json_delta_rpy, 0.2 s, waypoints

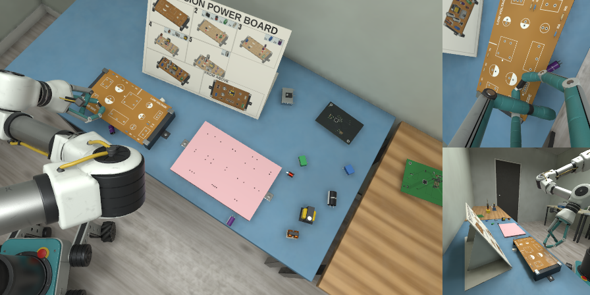R 490 -362 94, 35 -35 -87, -59 64 -50, 46, tips 0 54 154, 15 8 200, -16 8 200. Base. Camera 24 -688 983, 34 -3 -94, -1 -100 3

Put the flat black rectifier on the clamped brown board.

{"arm": {"position": {"x": 10.5, "y": 12.2, "z": -13.9}, "rotation": {"roll": -3.9, "pitch": -3.9, "yaw": 13.4}, "grip": 0.18, "thumb": {"thumb_x": 0.0, "thumb_y": 0.1, "thumb_z": -0.1}, "index": {"index_x": -6.2, "index_y": -0.9, "index_z": -1.7}, "middle": {"middle_x": 6.8, "middle_y": -1.4, "middle_z": -1.8}}, "base": {"forward": -0.1, "left": 0.1, "turn_left": 0.0}}
